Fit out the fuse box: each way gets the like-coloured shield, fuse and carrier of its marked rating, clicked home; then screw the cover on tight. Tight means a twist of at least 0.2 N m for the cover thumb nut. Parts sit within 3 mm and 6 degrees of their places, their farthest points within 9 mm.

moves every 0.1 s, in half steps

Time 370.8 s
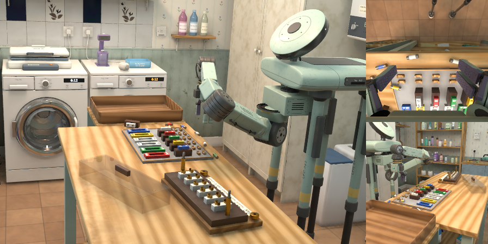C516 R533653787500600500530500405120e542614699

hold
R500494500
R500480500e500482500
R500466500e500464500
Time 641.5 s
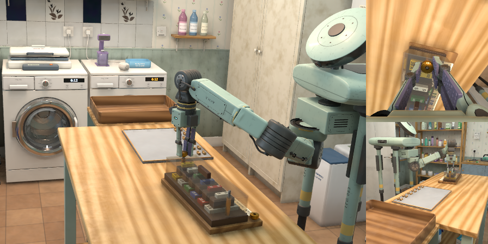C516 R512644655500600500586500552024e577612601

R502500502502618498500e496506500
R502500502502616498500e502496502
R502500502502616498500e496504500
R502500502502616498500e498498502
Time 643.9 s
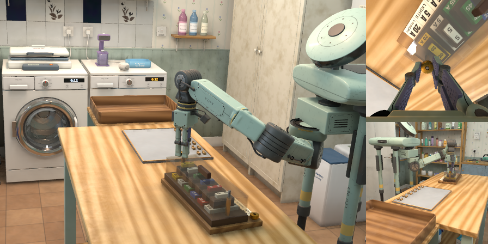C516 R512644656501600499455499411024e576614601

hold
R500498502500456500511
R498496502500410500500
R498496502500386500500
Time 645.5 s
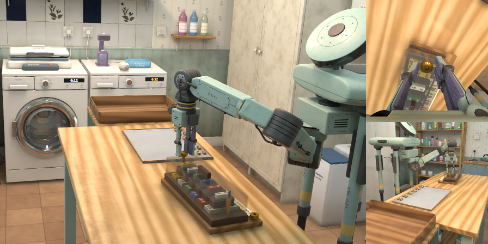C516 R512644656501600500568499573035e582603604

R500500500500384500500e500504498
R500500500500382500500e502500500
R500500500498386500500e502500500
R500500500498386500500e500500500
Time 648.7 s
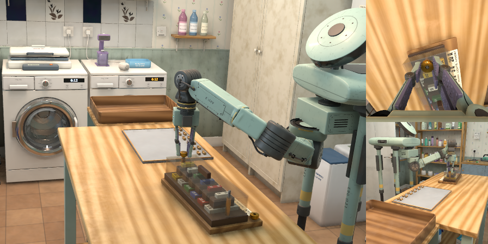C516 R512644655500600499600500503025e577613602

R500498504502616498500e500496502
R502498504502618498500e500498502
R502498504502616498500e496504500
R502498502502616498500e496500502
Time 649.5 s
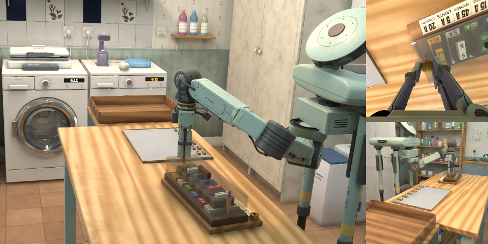C516 R512644656500600499495499400024e577612602

R500498500500610498500e494508500
R500498500500572500500e504490502
hold
hold
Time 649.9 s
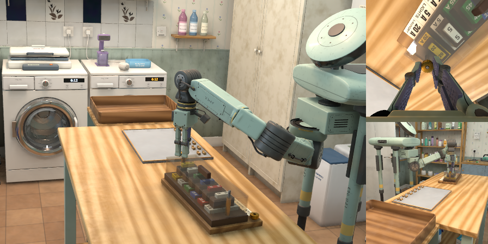C516 R512644656500600499455499411024e576613602

R500498500500500500500
R500498500500492500511
R500498500500454500500
R500498500500412500500
R500500500500390500500e525456508
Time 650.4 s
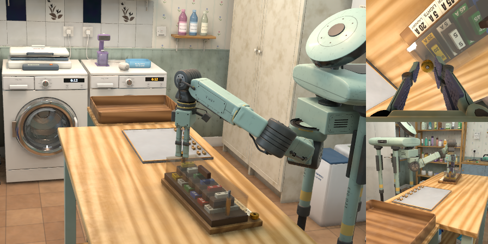C516 R512644656501600499483499401036e578610602

R500500500500384500500
R500500500500384500500e514476505
R500500500498382500500e508486503
R500500500498384500500e502498500
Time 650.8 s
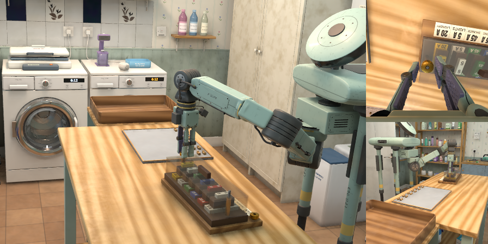C516 R512644656501600500561499421036e581604604

R500500500498386500500e504496500
R500500500500386502500e502502498
R500500500500384502500e502504498
R500500500500382500500e502500500
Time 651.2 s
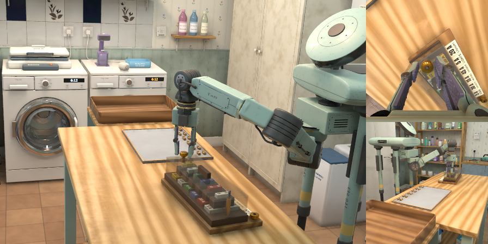C516 R512644656501600500599499489036e582604603

R500498500500382500500e498502500
R500498500498384500500e502498500
R500500500498382500500e500502498
R500500500500384500500e500502498
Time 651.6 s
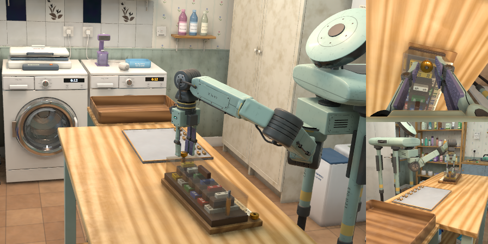C516 R512644656501600500575499566036e582603604

R500500500500386500500e502498500
R500500500498382500500e500504498
R500500500498384500500e502500500
R500500500498382500500e500502500
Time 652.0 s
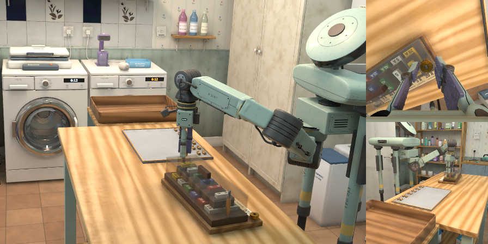C516 R512644656500600500503500600036e582604603

R500500500500384500500e500502498
R500500500500384502500e502498500
R500500500498386500500e500500500
R500500500498384500500e500498502
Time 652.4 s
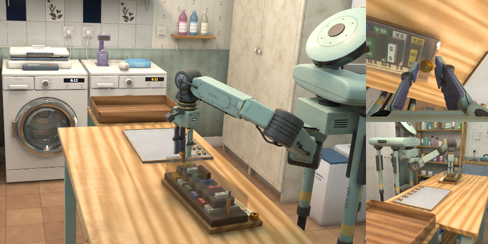C516 R512644656500600500430500571036e582604603

R500500500500382500500e498500500
R500500500500382500500e498504498
R500500500500384500500e500498502
R500500500498382500500
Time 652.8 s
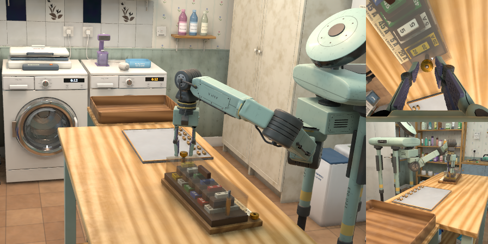C516 R512644656500600500400500497036e582604603

R500500500498398500481e513474509
R500498500500474500500
R500502500502556500500e481538485
R500502500500602500500
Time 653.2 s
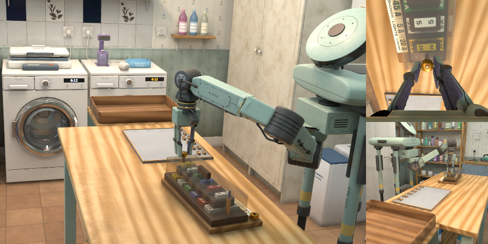C516 R512643656500600500404500473026e582603604

R500502500500612500500
R498502500500614500500
R498502500502614500500e484532495
R498502500502612500500e492518497
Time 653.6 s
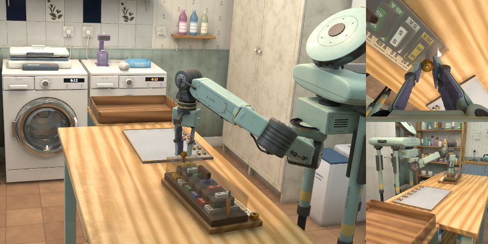C516 R512643656500600500413500549025e578611602

R498502500502612500500e496506500
R498502502500614500500e498504500
R498500502500614500500e500500500
R498500502502614500500e496504500
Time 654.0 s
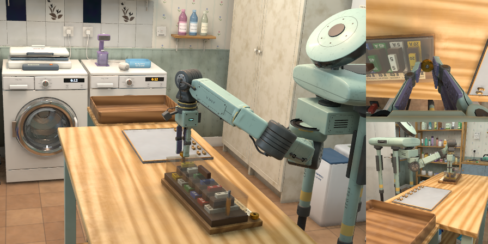C516 R512644655500600500473500596025e577612601

R498500502502614500500e500500500
R498500502502612500500e498502500
R498500504502612500500e502492502
R498500504502614500500e498502500
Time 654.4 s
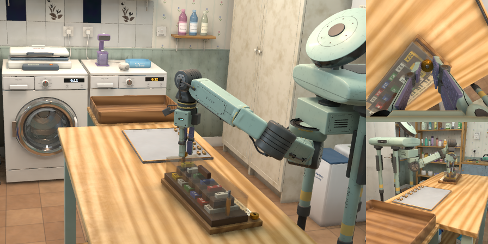C516 R512644655501600500550500587025e577612601

R498500504502614500500e500496502
R500500504502614500500e496506500
R500500504502614498500e500496502
R500500504502612498500e494506500
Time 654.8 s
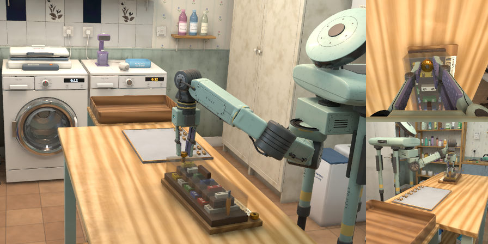C516 R512644655500600500597500526025e577612602

R500500504502612498500e500496502
R500500504502614498500e496506500
R502500504502608498500e500496502
R502500502502586498500e502496500
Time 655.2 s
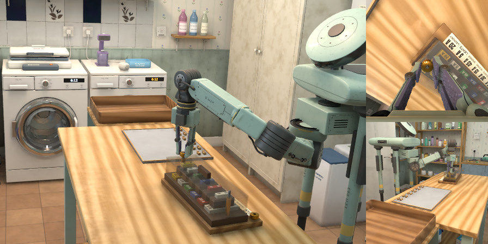C516 R511644655500600500586499450025e577612602

R502500502502554498500
R502500502500540498500
R502500502500536498500
R502500502500536500500e500496502
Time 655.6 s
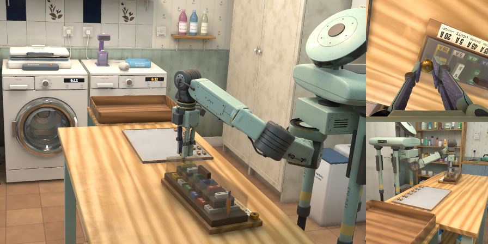C516 R511644656501600500565499424025e576613602

R502500502500536498500e508482503
R502500502500536498500
R502500502500536498500
R502500502500536500500
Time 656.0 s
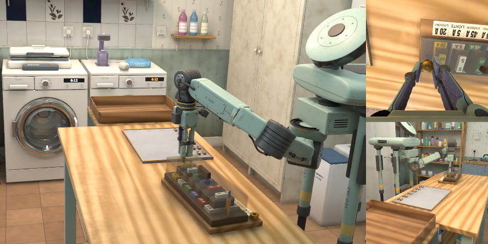C516 R511644656501600499544499410025e577612602

R502500502500536500500e496506500
R502500502500536498500e504494500
R500500500500538498500e508482503
R500500500500538500500
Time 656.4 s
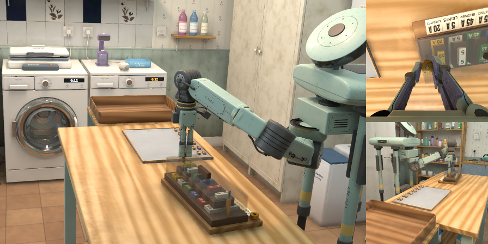C516 R512644656501600499520499402025e577611602

R500500500500534500500
R500500500500528500500
R498500500500520500500
R498500500500514500490
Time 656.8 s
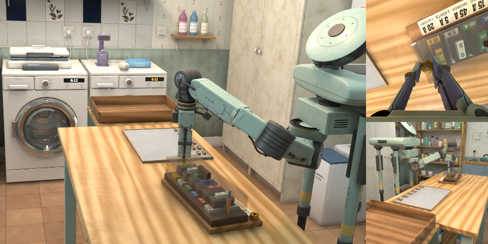C516 R512644656501600499501499400024e577613602

R498500500500512500500
R498500502500514500500
R498500502500516502500
R498500502500522502500
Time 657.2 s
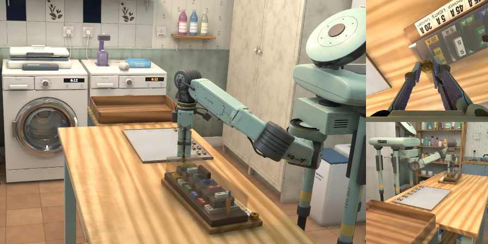C516 R512644655501600499493499400024e576614602

R498500502502530500500
R500500500500494500500
hold
hold
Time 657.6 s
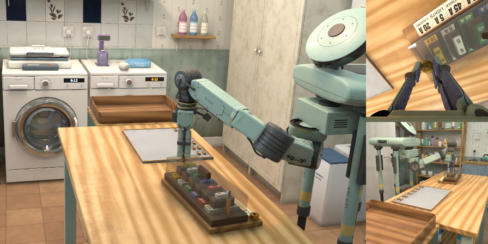C516 R512644655501600499490499400024e576614601

hold
hold
R500500500500498500513
hold
hold
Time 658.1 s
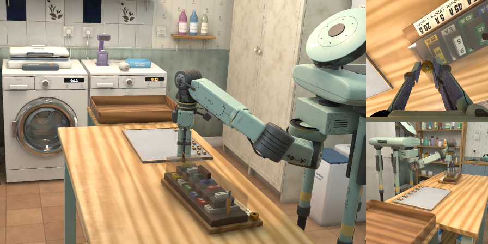C516 R512644656501600499491499400029e576614601

hold
hold
hold
R500496500
R500484500
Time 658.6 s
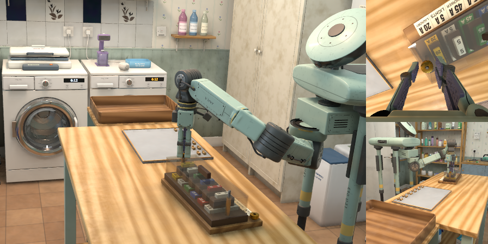C516 R512643655501600499491499400037e576614602

R502470498500498500500
R513458485500490500500
R528454466500484500500
R548462440500476500500
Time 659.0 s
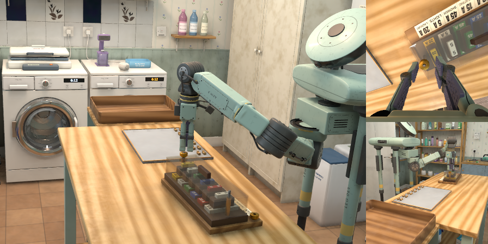C516 R515636652501600499497499400037e579610601

R562476421500472500500e594472469
R568490413500470500500e614472467
R570496413500470500500e610488470
R570504413500470500500e600510470
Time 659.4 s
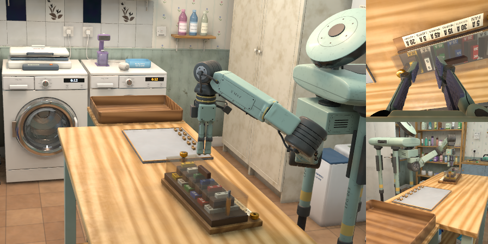C516 R528633636500600499518499402037e600607595

R570506413500470500500e596516475
R570508413500470498500e606496490
R570508413500470498500e608490500
R570510413500468500500e600502501
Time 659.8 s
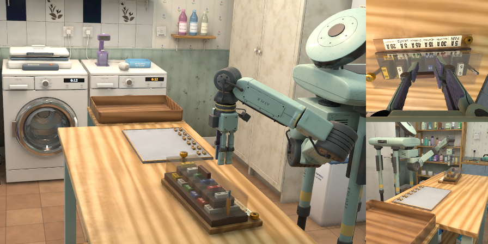C516 R542634618500600500538500408037e621607592

R570514413500470500500e590520497
R568522413500470500500e587516506
R566532417500470498500e590498519
R562546421500470498500e582506518
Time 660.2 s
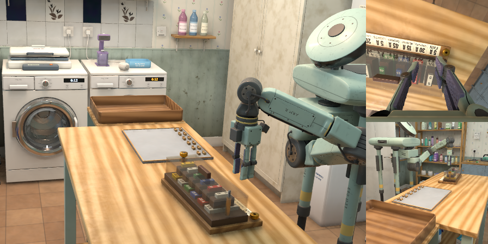C516 R557639600500600500558500418037e640610593

R553560434498470500500e567526509
R540576451498472500500e552538502
R524576470500476500500e536532501
R511558487500486500500
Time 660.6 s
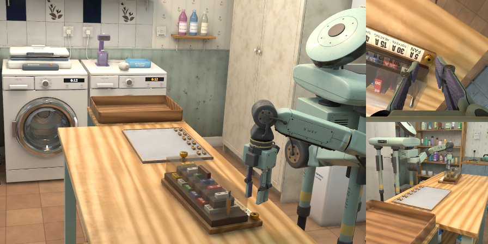C516 R565653589500600500572500431037e652616594

R504538496500492500500
R500516500
R500506500
hold
hold
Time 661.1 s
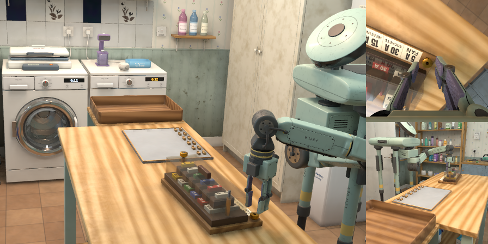C516 R566658589500600500575500434037e653618594

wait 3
R500502498
hold
R500500500
hold
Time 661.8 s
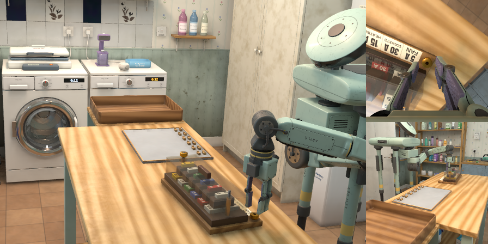C516 R566658589500600500575500434037e653619594

R500500500
R500512500498502500500
R498526498
R498534498
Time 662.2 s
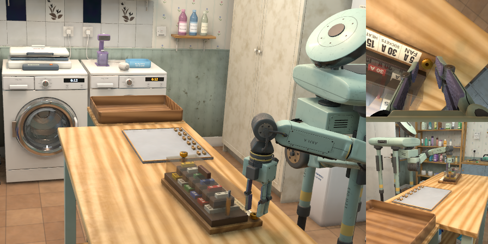C516 R566661588500600500574500433037e653620594

R500532500500502500500
R500522502
hold
R500500500
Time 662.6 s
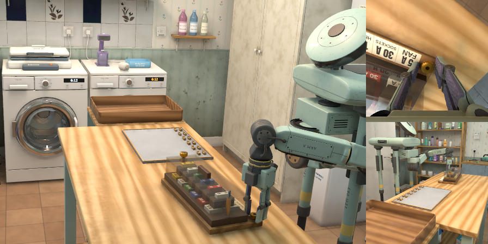C516 R565665589500600500574500432037e654622593

R500500500500500500479
hold
R500500500
hold
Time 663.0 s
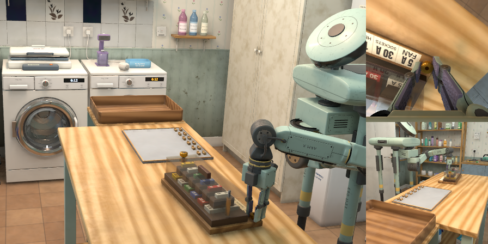C516 R566665589500600500574500432025e654622593

hold
hold
hold
hold
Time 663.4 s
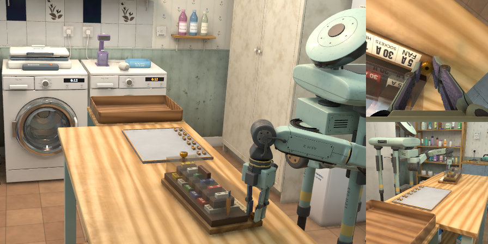C516 R566665589500600500574500432024e654622593

hold
R500490500
R500476498
R500452498
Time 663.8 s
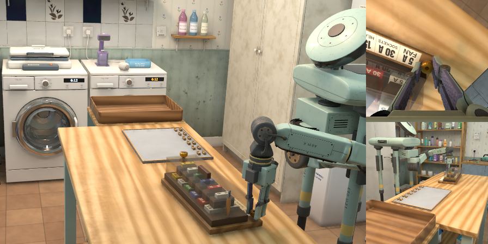C516 R566662588500600500574500432024e654621593

R500428500
R500418500500496500500
R498426500500492500500
R490438499500482500500
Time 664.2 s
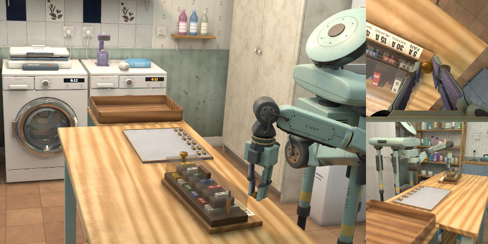C516 R565647588500600500576500435024e651614595

R479444494500472500500
R465452489500464498500e456470497
R453464485500462500500e443486488
R443476482500462500500e435498483
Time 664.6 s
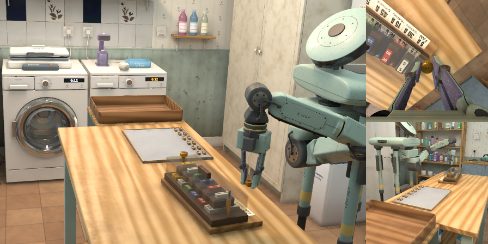C516 R558637586500600500590500456024e643608595

R440484480498462500500e435502485
R443492482498464500500e439500489
R447498484498466500500
R461506489500476500500
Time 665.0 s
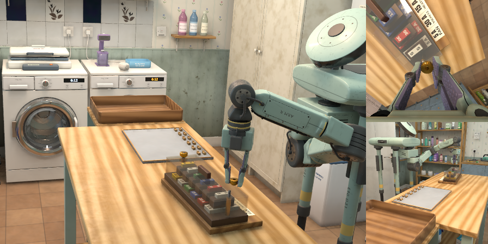C516 R546636582501600500598499480024e630608592

R479516494500486502500
R496516498
hold
hold
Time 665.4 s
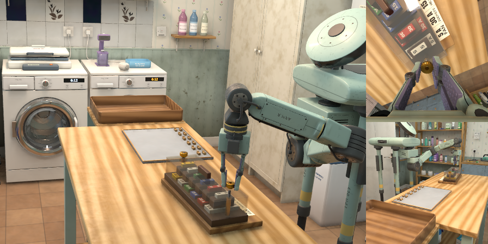C516 R545638582500600500599500483024e629609592

R500500500
hold
R498502498
R498506498
R498510498
R500512500
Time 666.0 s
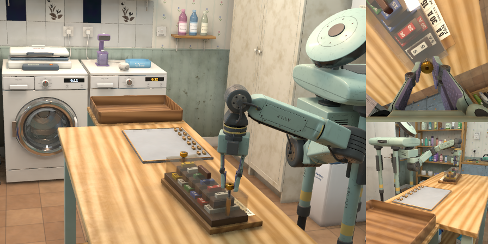C516 R544640582500600500599500483024e629609591

R500512500
R500512500
R500512498
R500512500
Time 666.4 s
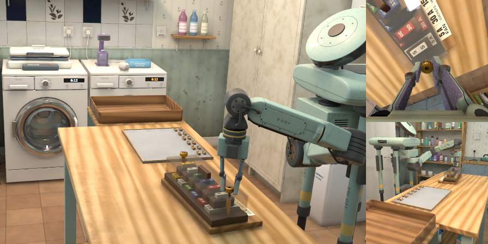C516 R545642582500600500599500483024e629611591

R500510500
R500510500
hold
R498508500
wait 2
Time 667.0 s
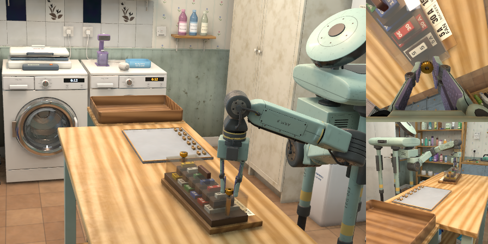C516 R545643582500600500599500483024e629611591

R498508498500542500500
R498508498500584500500e500510496
R498508498500606500500e502502500
R498508500500606500500
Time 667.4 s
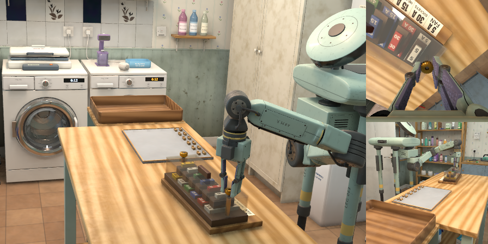C516 R545643582500600500581500441024e629612590

R498508500500606500500
R498508500500602500500
R498508500500568500500
hold
